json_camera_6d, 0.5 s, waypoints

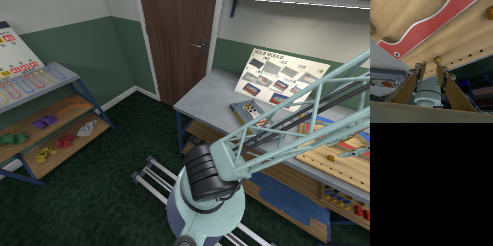R 712 119 567, -48 63 61, 20 76 -62, 38. Base. Camera 595, 0 -63 -77
{"arm": {"position": [0.712, 0.119, 0.567], "rotation": [0.852, 0.173, 0.493, 0.203, 0.760, -0.618], "gripper": 0.038}, "base": [0.000, 0.000, 0.000]}

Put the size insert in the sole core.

{"arm": {"position": [0.721, 0.111, 0.569], "rotation": [0.520, 0.163, 0.839, 0.616, 0.609, -0.500], "gripper": 0.038}, "base": [0.000, 0.000, 0.000]}
